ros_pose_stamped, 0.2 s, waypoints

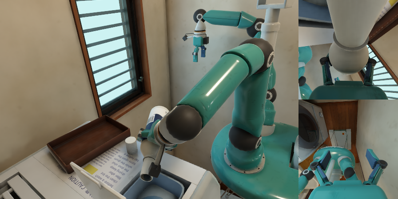R 415 -197 141, 0 0 -100, 0 -100 0, 96. L 267 485 75, 64 -32 -70, 75 43 50, 69. Camera -40 851 457, 57 -69 -44, -80 -60 -10
right_pose: {position: {x: 0.4145, y: -0.1970, z: 0.1408}, orientation: {x: -1.000, y: 0.000, z: 0.000, w: 0.000}}
right_gripper: {position: 0.0960}
left_pose: {position: {x: 0.2674, y: 0.4847, z: 0.0746}, orientation: {x: 0.532, y: 0.751, z: 0.060, w: 0.386}}
left_gripper: {position: 0.0691}

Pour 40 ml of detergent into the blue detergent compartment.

right_pose: {position: {x: 0.4144, y: -0.1971, z: 0.1408}, orientation: {x: -1.000, y: 0.000, z: 0.000, w: 0.000}}
left_pose: {position: {x: 0.2672, y: 0.4846, z: 0.0753}, orientation: {x: 0.532, y: 0.751, z: 0.059, w: 0.386}}
left_gripper: {position: 0.0597}
